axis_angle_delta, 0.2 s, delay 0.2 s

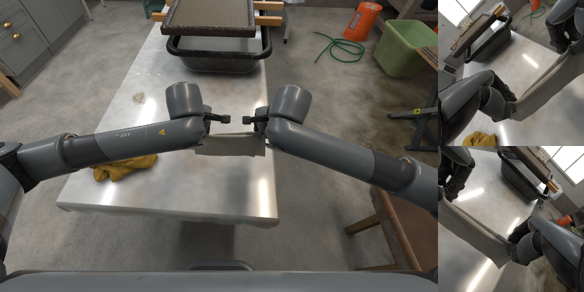R 514 -130 897, -11 0 -99, 99 3 -11, 0, tips 16 46 120, 25 58 124, 6 61 123, -13 56 121. L 517 47 901, -11 1 -99, -99 10 11, 0, tips 14 -38 122, 24 -50 125, 6 -52 124, -13 -48 121. Base. Head 0 55. Camera 122 0 1395, 57 0 -82, 0 -100 0

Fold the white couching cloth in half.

right position: -0.3 1.0 -3.6; rotation: -0.22 -0.24 -0.95 0.1; thumb: 0.4 2.0 -1.0; index: -0.1 -1.7 -0.7; middle: 0.0 -0.6 -0.2; ring: 0.0 0.0 0.0
left position: -0.3 0.9 -3.0; thumb: 0.7 -2.7 -1.2; index: -0.2 1.9 -0.9; middle: 0.0 0.8 -0.4; ring: 0.0 0.0 0.0
base: 0.0 0.0 0.0
head: 0.1 0.0
